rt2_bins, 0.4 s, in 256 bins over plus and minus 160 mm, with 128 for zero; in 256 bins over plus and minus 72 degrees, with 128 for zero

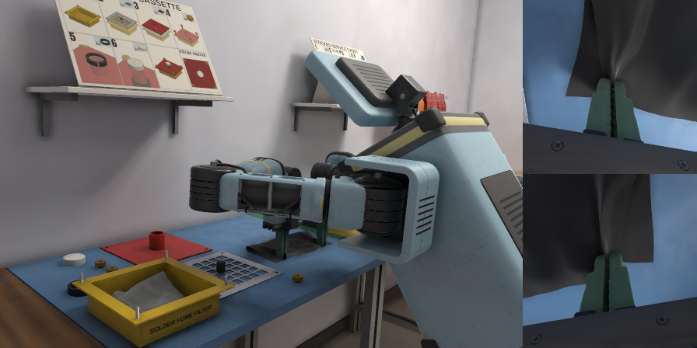R 416 -82 15, 0 -1 -100, -9 -100 1, 2. L 430 95 17, 0 0 -100, -8 -100 0, 2. Base. Camera -293 997 410, 66 -74 -15, -74 -67 4

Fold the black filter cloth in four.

0 128 128 127 128 128 128 255 128 128 126 128 128 128 255 128 128 128
